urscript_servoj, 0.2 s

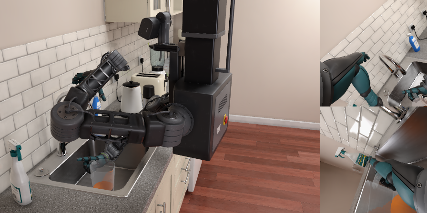R joints 64 16 -119 53 -145 -56 -41, 511 64 911, -54 84 11, 81 55 -20, 0, tips 67 94 79, 21 46 62, 4 45 55, -12 42 48. L joints 99 40 -67 126 60 -95 64, 471 71 1307, 30 3 -95, -93 24 -28, 96, tips 15 37 106, 21 -129 107, 4 -131 108, -12 -131 105. Torso joints 417. Base. Camera -323 1161 1733, 37 -86 -35, -92 -39 0
servoj([1.1223, 0.2764, -2.0813, 0.9206, -2.5359, -0.9811, -0.7079]) # right
rq_move(255) # right
set_thumb([0.067, 0.094, 0.079]) # right
set_index([0.021, 0.046, 0.062]) # right
set_middle([0.004, 0.045, 0.055]) # right
set_ring([-0.012, 0.042, 0.048]) # right
servoj([1.7310, 0.6977, -1.1726, 2.2072, 1.0517, -1.6667, 1.1237]) # left
rq_move(0) # left
set_thumb([0.015, 0.037, 0.106]) # left
set_index([0.021, -0.129, 0.107]) # left
set_middle([0.004, -0.131, 0.108]) # left
set_ring([-0.012, -0.131, 0.105]) # left
set_torso([0.417])
set_base([0.000, 0.000, 0.0000])

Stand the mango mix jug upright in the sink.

servoj([1.0711, 0.2249, -2.0881, 0.8072, -2.5406, -1.0275, -0.6991]) # right
set_thumb([0.064, 0.096, 0.080]) # right
set_index([0.023, 0.048, 0.057]) # right
set_middle([0.005, 0.047, 0.052]) # right
set_ring([-0.012, 0.045, 0.046]) # right
rq_move(2) # left
set_base([0.000, 0.000, -0.0001])
